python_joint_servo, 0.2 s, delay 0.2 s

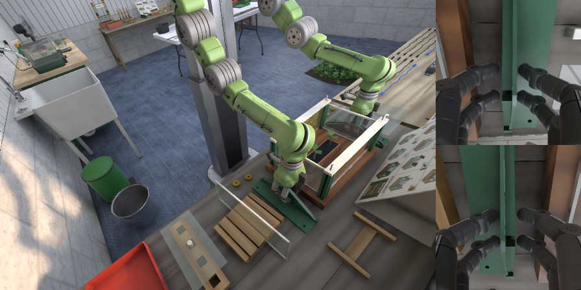R joints 3 13 17 52 149 99 56, 533 -224 45, 0 -1 -100, -1 100 -1, 20, tips 18 -18 147, 18 18 147, -18 18 147, -18 -18 146. L joints 3 6 31 43 28 -96 -64, 527 222 46, 0 1 -100, 1 100 1, 20, tips 18 18 147, 18 -18 147, -18 -18 146, -18 18 146. Torso joints 838. Base. Camera 753 -567 661, -64 36 -68, 61 78 -17
right.servo_j([0.054, 0.230, 0.298, 0.912, 2.604, 1.731, 0.980])
right.gripper.move(0.020)
right.move_thumb(0.018, -0.018, 0.147)
right.move_index(0.018, 0.018, 0.147)
right.move_middle(-0.018, 0.018, 0.147)
right.move_ring(-0.018, -0.018, 0.146)
left.servo_j([0.048, 0.109, 0.546, 0.746, 0.491, -1.672, -1.118])
left.gripper.move(0.020)
left.move_thumb(0.018, 0.018, 0.147)
left.move_index(0.018, -0.018, 0.147)
left.move_middle(-0.018, -0.018, 0.146)
left.move_ring(-0.018, 0.018, 0.146)
torso.move(0.838)
base.move(0.000, 0.000, 0.000)

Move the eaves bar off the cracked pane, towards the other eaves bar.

right.servo_j([0.054, 0.215, 0.318, 0.929, 2.591, 1.760, 0.967])
right.gripper.move(0.024)
right.move_thumb(0.018, -0.019, 0.147)
right.move_index(0.018, 0.021, 0.147)
right.move_middle(-0.018, 0.020, 0.147)
right.move_ring(-0.018, -0.021, 0.146)
left.servo_j([0.048, 0.092, 0.570, 0.759, 0.502, -1.697, -1.108])
left.gripper.move(0.024)
left.move_thumb(0.018, 0.021, 0.147)
left.move_index(0.018, -0.021, 0.147)
left.move_middle(-0.018, -0.020, 0.146)
left.move_ring(-0.018, 0.021, 0.146)
